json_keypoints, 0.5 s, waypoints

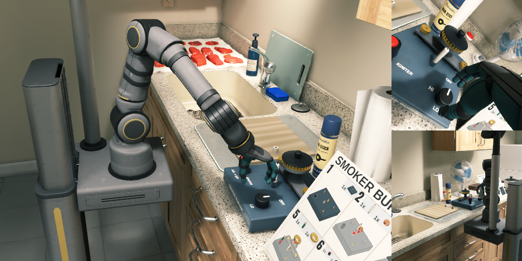R 358 -274 1036, 0 1 -100, 99 -10 0, 50, tips 13 8 105, 20 70 105, 5 71 105. Base. Camera 7 -1032 1611, 21 86 -47, 97 -22 4
{"arm": {"points": [357.7, -274.3, 1155.8, 322.8, -270.0, 1035.9, 392.4, -277.0, 1035.8], "thumb": [13.1, 8.0, 104.5], "index": [20.3, 70.5, 105.1], "middle": [5.4, 70.7, 105.4]}, "base": [0.0, 0.0, 0.000]}

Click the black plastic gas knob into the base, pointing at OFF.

{"arm": {"points": [304.8, -239.5, 1216.9, 270.4, -235.8, 1096.7, 340.1, -242.6, 1097.0], "thumb": [13.2, 8.5, 104.5], "index": [20.3, 70.6, 105.1], "middle": [5.3, 70.0, 105.4]}}
